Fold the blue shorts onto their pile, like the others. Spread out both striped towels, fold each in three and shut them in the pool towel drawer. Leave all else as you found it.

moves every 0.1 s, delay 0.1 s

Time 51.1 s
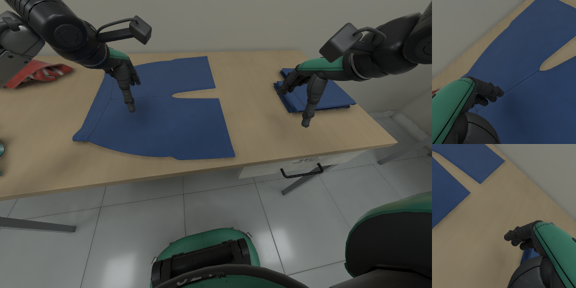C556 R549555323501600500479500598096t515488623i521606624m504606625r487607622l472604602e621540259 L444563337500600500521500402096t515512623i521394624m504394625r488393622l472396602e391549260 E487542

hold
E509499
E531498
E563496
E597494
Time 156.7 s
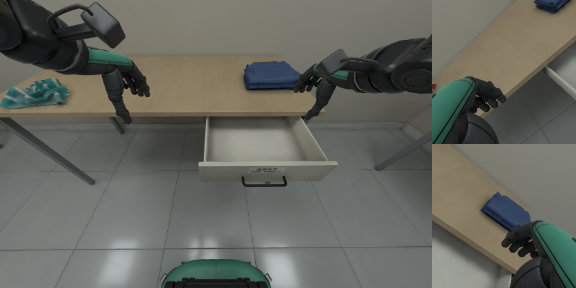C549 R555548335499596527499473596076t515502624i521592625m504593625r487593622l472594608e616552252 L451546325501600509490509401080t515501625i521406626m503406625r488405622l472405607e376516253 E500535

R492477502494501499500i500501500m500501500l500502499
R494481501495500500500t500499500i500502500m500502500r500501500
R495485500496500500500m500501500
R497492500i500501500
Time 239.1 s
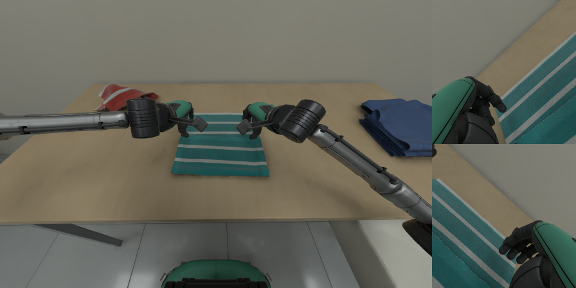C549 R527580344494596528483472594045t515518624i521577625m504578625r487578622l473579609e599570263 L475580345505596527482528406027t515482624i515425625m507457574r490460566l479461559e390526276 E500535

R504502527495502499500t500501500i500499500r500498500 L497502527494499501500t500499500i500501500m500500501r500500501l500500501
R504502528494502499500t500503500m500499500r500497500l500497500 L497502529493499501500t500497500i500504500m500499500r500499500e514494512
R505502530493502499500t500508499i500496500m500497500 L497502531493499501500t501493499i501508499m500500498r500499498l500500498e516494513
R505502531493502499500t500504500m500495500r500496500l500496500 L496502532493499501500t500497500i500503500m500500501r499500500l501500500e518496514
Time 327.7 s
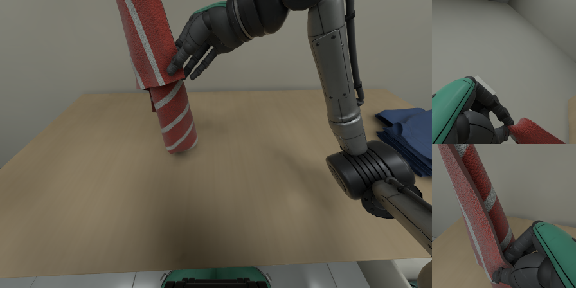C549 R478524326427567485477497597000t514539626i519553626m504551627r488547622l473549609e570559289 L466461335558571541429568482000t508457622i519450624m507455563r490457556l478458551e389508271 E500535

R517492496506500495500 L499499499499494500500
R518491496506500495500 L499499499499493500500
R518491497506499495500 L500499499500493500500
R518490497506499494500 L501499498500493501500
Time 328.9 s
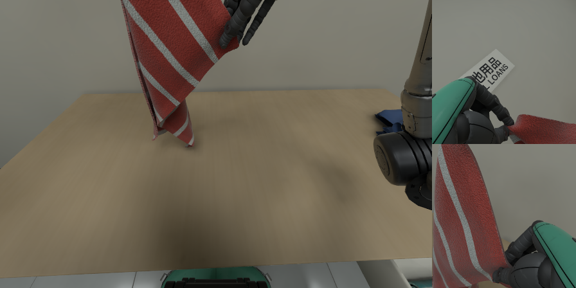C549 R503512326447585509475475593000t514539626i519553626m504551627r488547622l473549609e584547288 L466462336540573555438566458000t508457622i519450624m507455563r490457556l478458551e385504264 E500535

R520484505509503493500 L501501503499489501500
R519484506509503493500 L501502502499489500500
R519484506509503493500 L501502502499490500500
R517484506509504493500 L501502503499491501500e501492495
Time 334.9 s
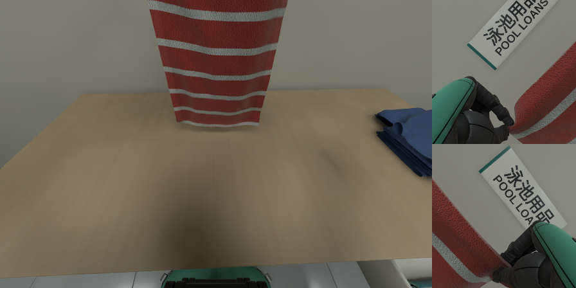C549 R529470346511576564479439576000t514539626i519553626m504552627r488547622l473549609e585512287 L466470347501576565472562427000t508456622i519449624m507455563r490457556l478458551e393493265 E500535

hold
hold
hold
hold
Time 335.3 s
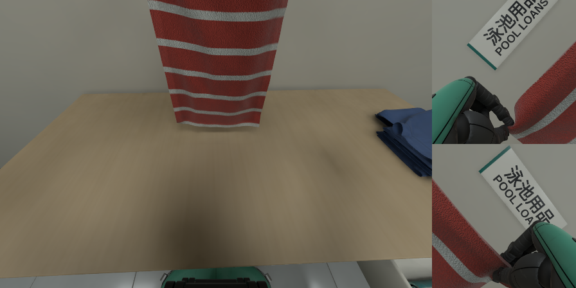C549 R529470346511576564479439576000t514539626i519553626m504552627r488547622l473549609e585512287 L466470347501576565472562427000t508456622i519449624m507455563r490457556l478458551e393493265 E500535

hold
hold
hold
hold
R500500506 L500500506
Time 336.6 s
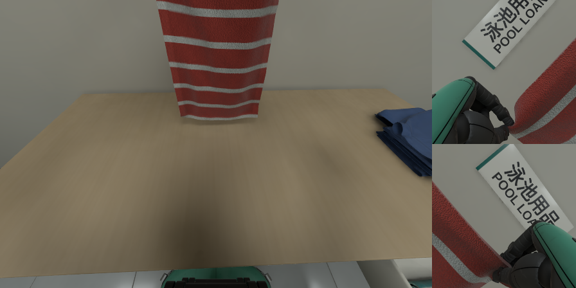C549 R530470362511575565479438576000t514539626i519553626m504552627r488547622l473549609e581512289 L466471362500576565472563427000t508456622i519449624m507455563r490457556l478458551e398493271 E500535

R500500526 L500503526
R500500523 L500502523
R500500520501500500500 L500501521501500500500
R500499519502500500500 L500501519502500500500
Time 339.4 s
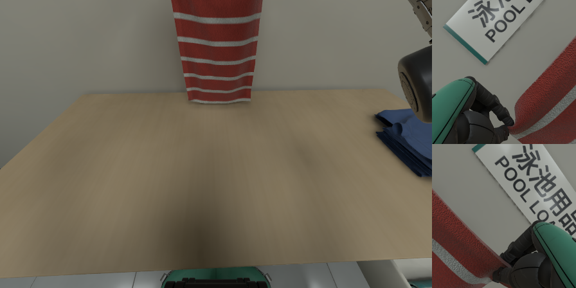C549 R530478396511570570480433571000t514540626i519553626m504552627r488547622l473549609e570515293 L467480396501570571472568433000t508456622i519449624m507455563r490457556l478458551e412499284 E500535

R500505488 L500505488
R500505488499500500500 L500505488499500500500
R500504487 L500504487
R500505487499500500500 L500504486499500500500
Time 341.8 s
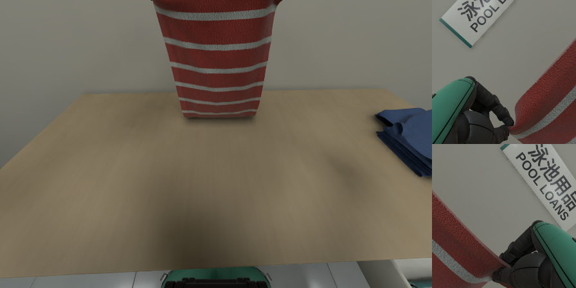C549 R529500357511575565480438576000t514540626i519553626m504552627r488547622l473549609e593531285 L466503358501576565472563427000t508456622i519449624m507455563r490457556l478458551e387506267 E500535

R500517483498500500500 L500517484498500500500
R500519482498500500500 L500519483498500500500
R500520482498500500500 L500520483498500500500
R500521482498500500500 L500521483498500500500
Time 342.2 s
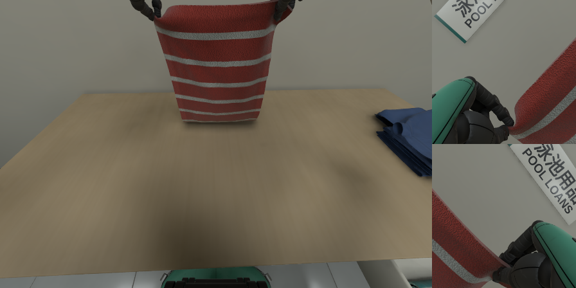C549 R529509349511577563480440577000t514539626i519553626m504552627r488547622l473549609e597536281 L466511350501578563472561426000t508456622i519449624m507455563r490457556l478458551e383509264 E500535

R500522482498500500500e510506491 L500522483498500500500
R500522483497500500500 L501521484498500500500
R501520484 L500520485498500500500
R500519486498500500500 L500518487498500500500
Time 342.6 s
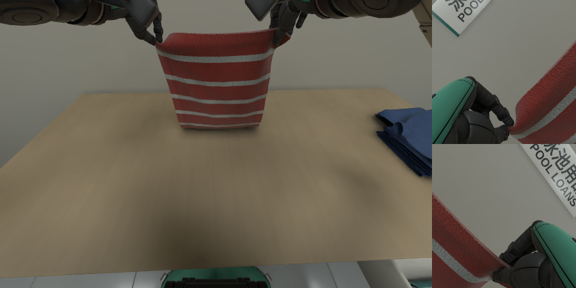C549 R529518342511579561480442579000t514539626i519553626m504552627r488547622l473549609e601539278 L466520343501579561472559424000t508456622i519449624m507455563r490457556l478458551e380513261 E500535

R500516487498500500500 L500516489498500500500
R500513490 L500513491498500500500
R500510493498500500500 L500510493
R500505496 L500505496499499501500
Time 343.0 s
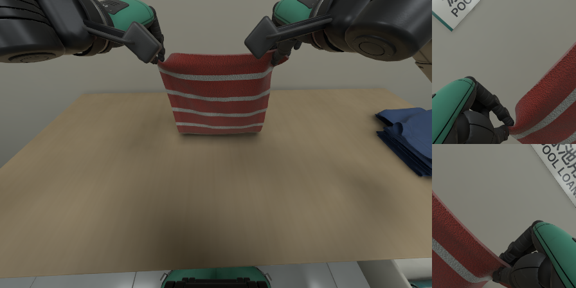C549 R529525337511580559480443580000t514539626i519553626m504552627r488547622l473549609e603541275 L466527338501581559472557423000t508456622i519449624m507455563r490457556l478458551e379515259 E500535

R500501498 Le500497500
hold
hold
hold
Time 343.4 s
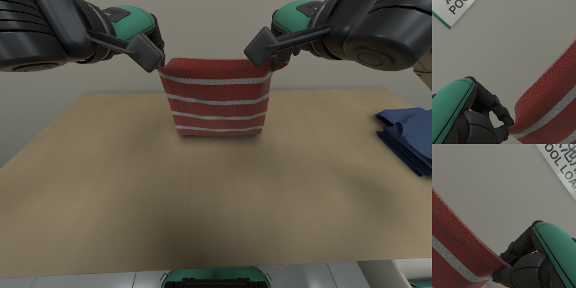C549 R529526336511581558480444581000t514539626i519553626m504552627r488547622l473549609e603541275 L466528338500581559472556422000t508456622i519449624m507455563r490457556l478458551e379514260 E500535

hold
hold
hold
hold
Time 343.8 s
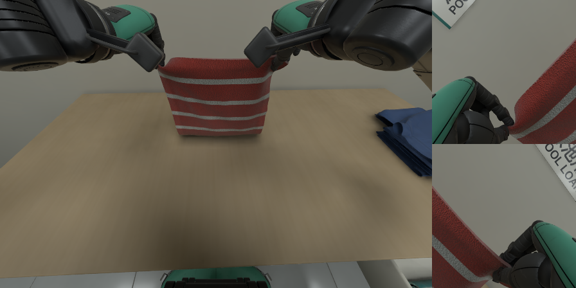C549 R529526336511581558480444581000t514539626i519553626m504552627r488547622l473549609e603541275 L466528338500581559472556422000t508456622i519449624m507455563r490457556l478458551e379514260 E500535

hold
hold
hold
hold
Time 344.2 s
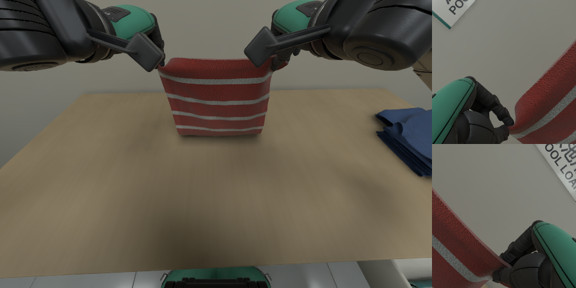C549 R529526336511581558480444581000t514539626i519553626m504552627r488547622l473549609e603541275 L466528338500581559472556422000t508456622i519449624m507455563r490457556l478458551e379514260 E500535

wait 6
R500500500
R500500501 L500500500
R500500502 L500500502 B498500500
R500499503 L500500503 B497500500
R500499503 L500499503 B495500500
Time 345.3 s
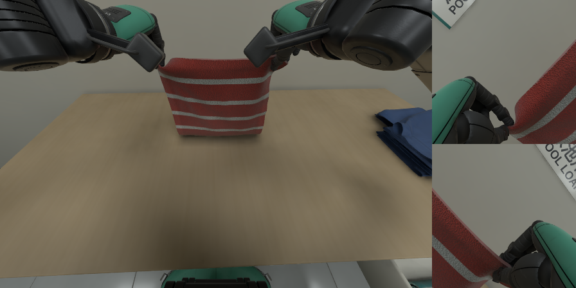C549 R529526337511581558480445581000t514539626i519553626m504552627r488547622l473549609e603542275 L466528338500581559472556422000t508456622i519449624m507455563r490457556l478458551e379514260 E500535

R500499504 L500499504 B494500500
R500500506 L500500506 B493500500
R500499507 L500499507 B493500500
R500499509 L500499509 B491500500
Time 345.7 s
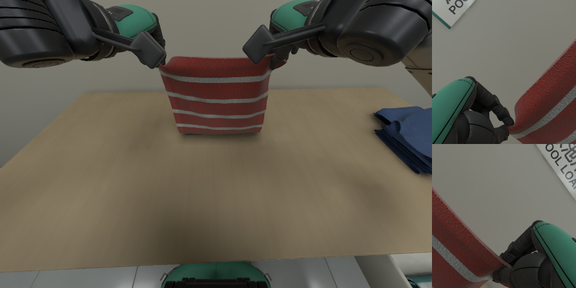C549 R529526339511581558480444581000t514539626i519553626m504552627r488547622l473549609e602542276 L466528341500581559472556422000t508456622i519449624m507455563r490457556l478458551e380514261 E500535

R500500510 L500500510 B490500500
R500499510 L500500510 B489500500
R500499511 L500499511 B488500500
R500499513 L500499513 B487500500
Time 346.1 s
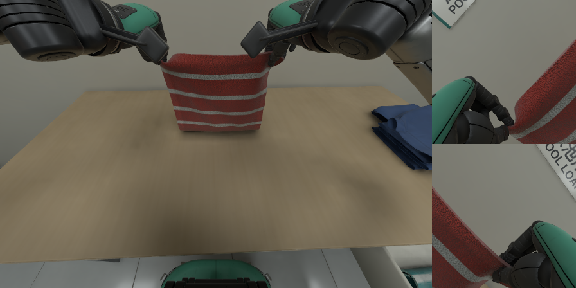C549 R529526343511581558480445581000t514539626i519553626m504552627r488547622l473549609e602542277 L466528344500581559472556422000t508456622i519449624m507455563r490457556l478458551e381514263 E500535

R500500513 L500499513e503497504 B486500500
R500499514 L500499514e502498504 B485500500
R500499514 L500499514e503499505 B485500500
R500499514 L500500514e503499505 B484500500
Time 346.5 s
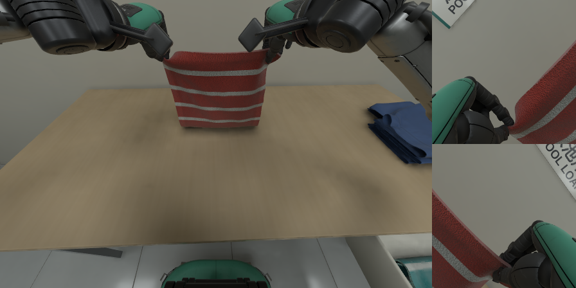C549 R529526350511581558480445581000t514539626i519553626m504552627r488547622l473549609e600542278 L466528351500581559472556422000t508456622i519449624m507455563r490457556l478458551e383514265 E500535

R500500516 L500499516 B484500500
R500500516 L499499516 B483500499
R500499516 L500500516 B483500499
R500499516 L500500517 B483500500
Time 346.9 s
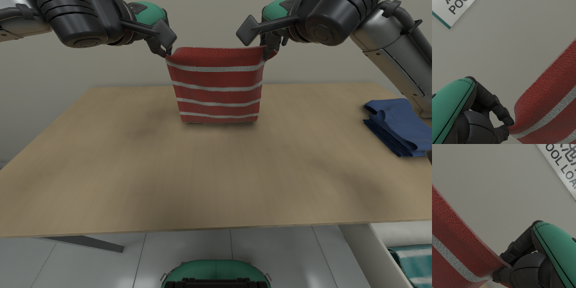C549 R529526356511581558480445581000t514539626i519553626m504552627r488547622l473549609e598543280 L466528357500581559472556422000t508456622i519449624m507455563r490457556l478458551e385513268 E500535

R500499517501500500500 L500499517 B483500500
R500500517 L500499517 B483500500
R500499517e496497504 L500500516 B483500500
R500499516 L500499516 B483500500
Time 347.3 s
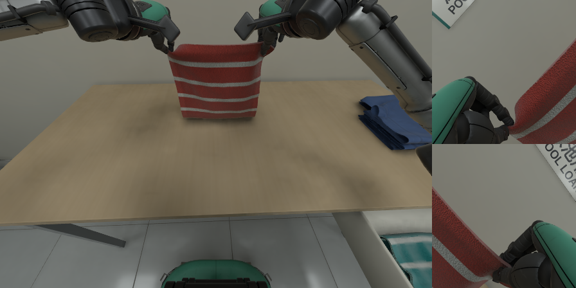C549 R529526363511581558480444581000t514539626i519553626m504552627r488547622l473549609e596543281 L466528365500581558472556422000t508456622i519449624m507455563r490457556l478458551e387514271 E500535

R500500516 L499500516 B483500500
R500499516 L500499516e506498506 B483500500
R500499515 L500499516e506496505 B483500500
R500499515 L500499515 B484500500
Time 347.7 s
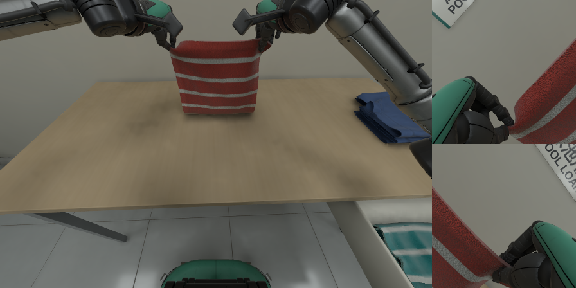C549 R529526370511581558480444581000t514539626i519553626m504552627r488547622l473549609e593542283 L466528372500581558472556422000t508456622i519449624m507455563r490457556l478458551e390513274 E500535

R500500514 L500499514 B485500500
R500501514 L500500514 B486500500
R500500514 L500500514 B486500500
R500499512 L500500512 B487500500
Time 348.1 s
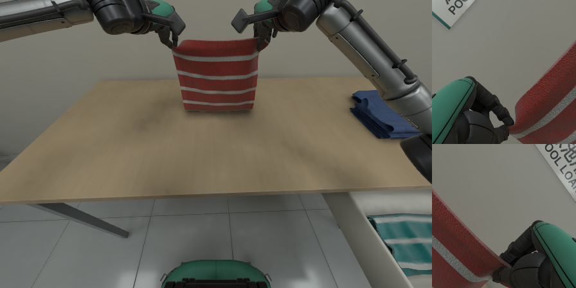C549 R530527377511581558480444581000t514539626i519553626m504552627r488547622l473549609e591541285 L466529378500581559472556422000t508456622i519449624m507455563r490457556l478458551e393513277 E500535

R500499511 L500499510 B488500500
R500499510 L500499510 B489500500
R500500510 L500500510 B490500500
R500499509 L500500509 B491500500
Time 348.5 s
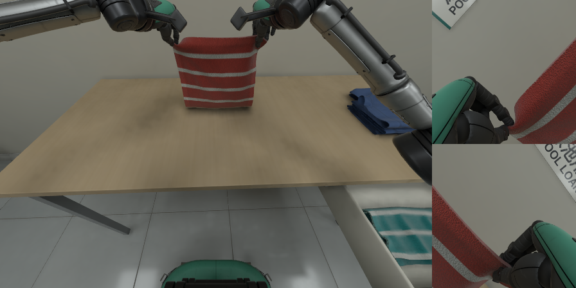C549 R530527382511581558480444581000t514539626i519553626m504552627r488547622l473549609e588541287 L467529383500581559472556422000t508456622i519449624m507455563r490457556l478458551e396513279 E500535

R500499507 L499499507 B493500500
R500499505 L500499506 B494500500
R500500505 L500499505 B495500500
R500500504 L500500504 B496500500
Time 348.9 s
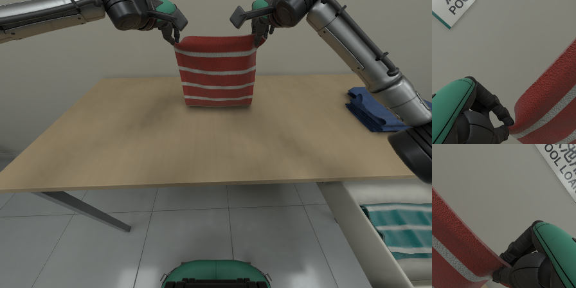C549 R530526385511581558480444581000t514539626i519553626m504552627r488547622l473549609e586541288 L466529387500581559472556422000t508456622i519449624m507455563r490457556l478458551e398514281 E500535

R500499502 B497500500
R500499501 L500499501
hold
R500500500
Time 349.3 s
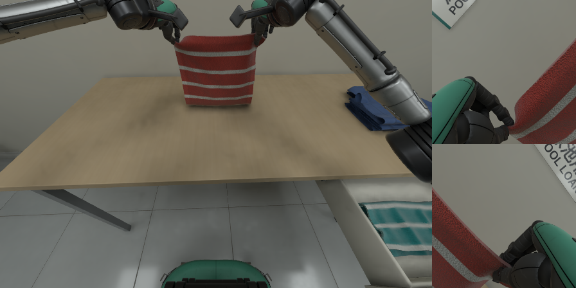C549 R530526386511580558480444581000t514539626i519553626m504552627r488547622l473549609e586540288 L467529388500581559472556422000t508456622i519449624m507455563r490457556l478458551e398514281 E500535

hold
hold
hold
hold
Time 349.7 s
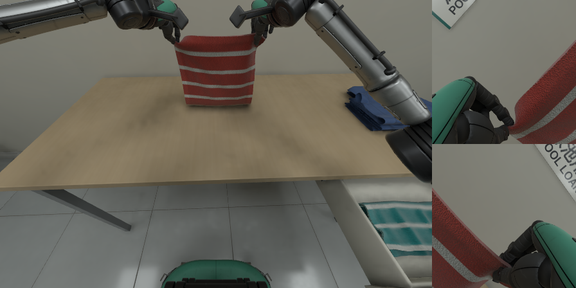C549 R529526386511580558480444581000t514539626i519553626m504552627r488547622l473549609e586540288 L467529388500581559472556422000t508456622i519449624m507455563r490457556l478458551e398514281 E500535

R500504495 L500503495
R500508491499500500500 L500508491499500500500
R500512487 L499511487
R499513484498500500500 L500513485498500500500
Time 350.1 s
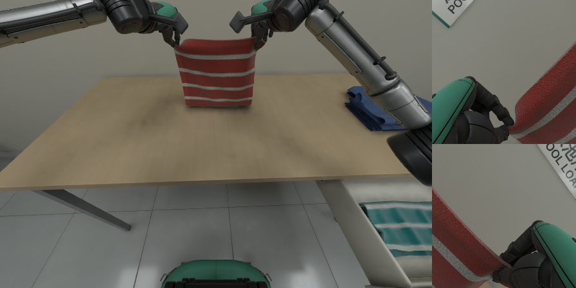C549 R529529384511581558480445581000t514539626i519553626m504552627r488547622l473549609e587542287 L466531385500581558472556422000t508456622i519449624m507455563r490457556l478458551e397514280 E500535

R499516482 L500515483
R499516481498500500500 L500517482498500500500
R500518480497500500500 L499518480497500500500
R500519479497500500500 L499519479497500500500
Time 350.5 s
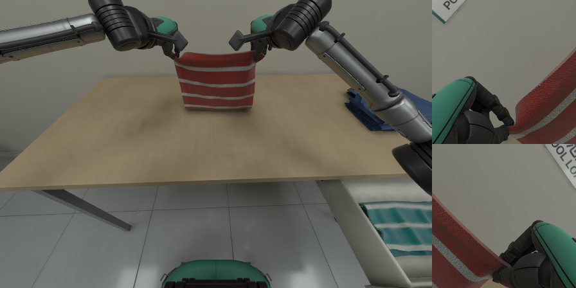C549 R529537375511583555480447583000t514539626i519553626m504552627r488547622l473549609e592546283 L466539377500583556472553420000t508456622i519449624m507455563r490457556l478458551e392518277 E500535

R500520478497500500500 L499519479497500500500
R499520478497500500500 L500519479e491502491
R499520478497500500500 L500519479498500500500e492503492
R500519478497500500500e511505490 L500518479497500500500
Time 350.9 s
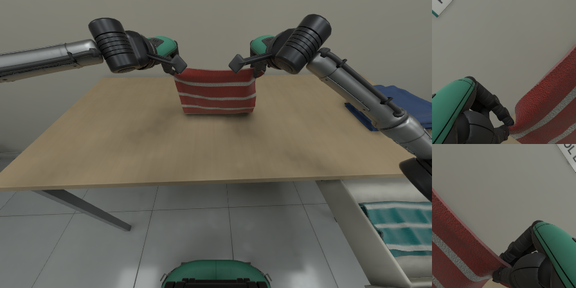C549 R529545367511584553480450584000t514539626i519553626m504552627r488547622l473549609e595550280 L466546369500584554472551419000t508456622i519449624m507455563r490457556l478458551e389520274 E500535

R500519480497500500500 L500519480496500500500
R500516481498500500500 L500517481
R500519480497500500500 L500518481498500500500
R500518480497500500500 L500517481497500500500
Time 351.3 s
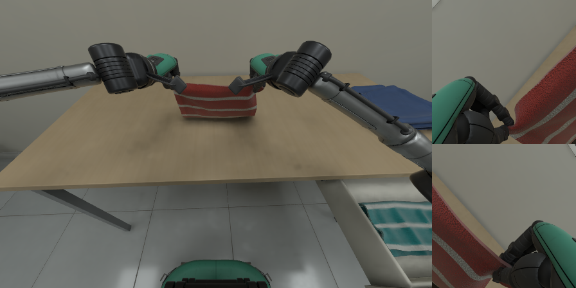C549 R529554357511586549480453586000t514539626i519553626m504552627r488547622l473549609e600553275 L466555359500587550472548417000t508456622i519449624m507455563r490457556l478458551e385523270 E500535

R499518479497499500500 L499517480497500500500
R500518479497500500500 L500518479497500500500
R500518479497500500500 L500519479497500500500
R500518479497500500500 L500518480497500500500
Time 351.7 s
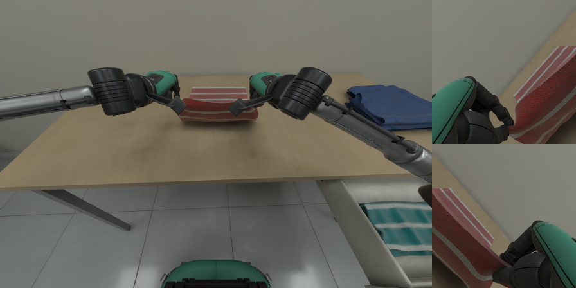C549 R529561349511588547480456588000t514539626i519553626m504552627r488547622l473549609e602555271 L466562352500588547472545415000t508456622i519449624m507455563r490457556l478458551e383525268 E500535

R500518479496500500500 L500517481497500500500
R500517481 L500516482497500500500e497501495
R501515483497500500500 L500514483497500500500
R500513485e505499494 L500512485497500501500
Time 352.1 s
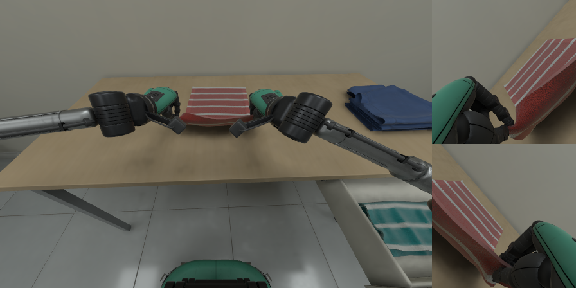C549 R529569340510590542480460589000t514539626i519553626m504551627r488547622l473549609e605557266 L466570343501590543472541413000t508456622i519449624m507455563r490457556l478458551e380527265 E500535

R500510488498500500500 L500511488
R500507491 L500508492498500500500
L500504496
R500501498499500500500
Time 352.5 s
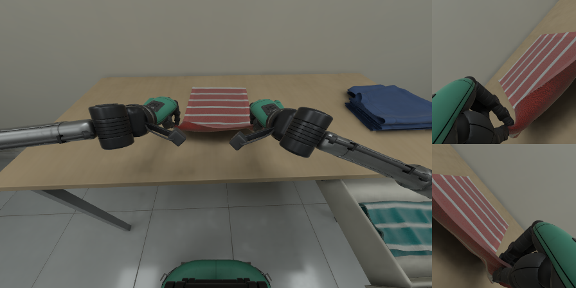C549 R528572336510591541480461590000t514539626i519553626m504551627r488547622l473549609e607557265 L466573339500591540472539412000t508456622i519449624m507455563r490457556l478458551e380528264 E500535

hold
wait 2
L500499499
hold
hold
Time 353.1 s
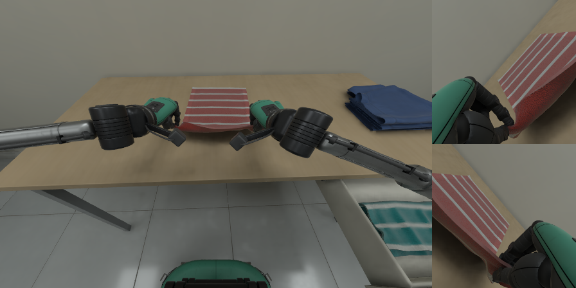C549 R529572336510591540480462590000t514539626i519553626m504551627r488547622l473549609e607557265 L466573339500592540472539412000t508456622i519449624m507455563r490457556l478458551e380528264 E500535

R500505496498500500500 L500505497499500500500
R501510492496500500500 L501510493497500500500
R501514489495500499500 L501514490495500500500
R501515489494500499500 L501515489494500500500
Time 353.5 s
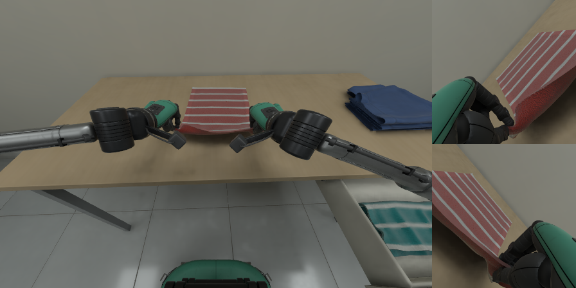C549 R529575334510592538480465591000t514539626i519553626m504551627r488547622l473549609e607558264 L466575337500592538472537411000t508456622i519449624m507455563r490457556l478458551e380529264 E500535

R501516490494500500500 L501516490494500500500
R501515491494500500500 L501516492494500500500
R500513494495500500500 L501514494494500500500
R500512496495500500500 L500513496494500500500
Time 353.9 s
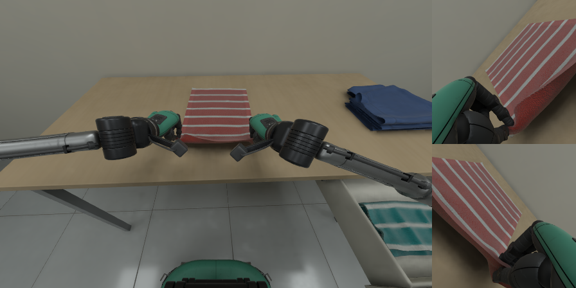C549 R529581330511595530480473594000t514539626i519553626m504551627r488547622l473549609e608559262 L466582333500595530472529409000t508456622i519449624m507455563r490457556l478458551e380530264 E500535

R500512497495500500500 L500512498495500500500
R500511498495500500500 L500511498496500500500
R501509499496500500500 L500508498497500500500
R501506499 L500506499497500500500
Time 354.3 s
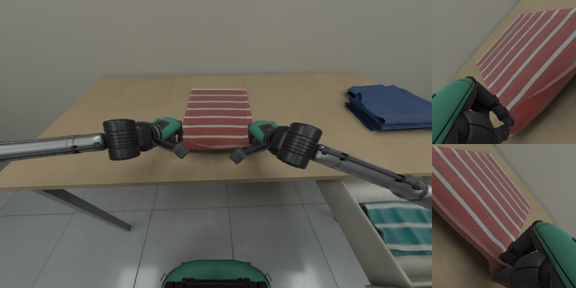C549 R529587328511597522480480596000t514539626i519553626m504551627r488547622l473549609e607560262 L466588331500597523472522407000t508456622i519449624m507455563r490457556l478458551e381531265 E500535

R500503499499500500500
L500501500
hold
hold
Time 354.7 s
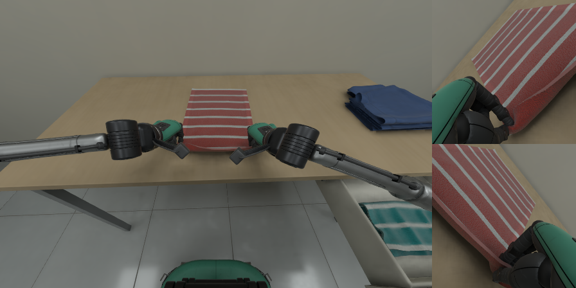C549 R529589328511597521480482596000t514539626i519553626m504551627r488547622l473549609e607560262 L466589331500598521472520406000t508456622i519449624m507455563r490457556l478458551e381531265 E500535

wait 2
Rt502524491l500501500
R500499499499500500500t502519494i501489496m500494497r500501500 Lt508491497i500510495m499501503r500501502l501501502
Rt501505497i502501500m500501498r500507500l500506500 L500500499499500500500t507504501i498498500m499502507r500501505l501502505
R500499499499500500500t500505498i501497499m500499498r500504500l500504500 L500499498t507508502i497494501m500500508r500503509l501503506e501495501
R500500499498500500500t500499498i500503499m500504499r500507500l500505500 L500499498498500500500t509514503i496487501m500500506l500501506
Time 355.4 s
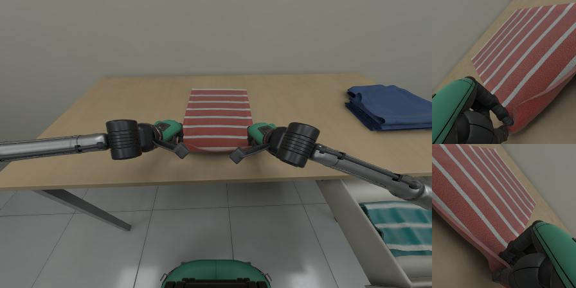C549 R529588328511597520480483596000t515539626i521554627m504552626r488551622l473553609e607560262 L466589331500598520472519406000t508461623i518446625m506457569r490458561l479460555e381531265 E500535

R500499498498500500500t500501498i500500498m500502499r500503500l500503500 L501499498498500500500t509508502i497492501m500500505
R500499498498500500500t500496498i500506498m500508499r500507500l501505499 L500499498498500500500t502508500i498491500m500500502r500500502l500500502
R500499498498500500500t500498499i500503499m500503500r500503500l500504500 L500499498497500500500t500502500i500498500m500500502
R501499498497500500500t500493499i500508499m500507500r500507500l500507500 L500499497497500500500t499506500i500494500
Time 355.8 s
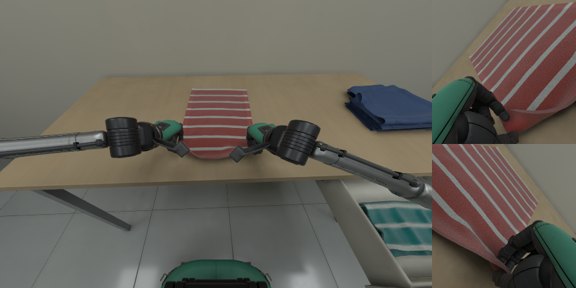C549 R529588327511598517480485597005t515537624i521557625m504557625r488557622l473557609e607560262 L466589330500599517472516405009t516470624i515437625m506456574r490460565l478461559e381530266 E500535

R501499497497500500500t500489500i500510500m500509500r500508499l500508500 L500499497497500500500t499505500i500495500
R500499495496500500500t500489501i500510501m500510500r500509499l500508500 L500498496497500500500
R500498493496500500500t500493501i500506501r500508500l499509500 L500498494496500500500
R500496492495500500500i500502501 L500496492495500500500
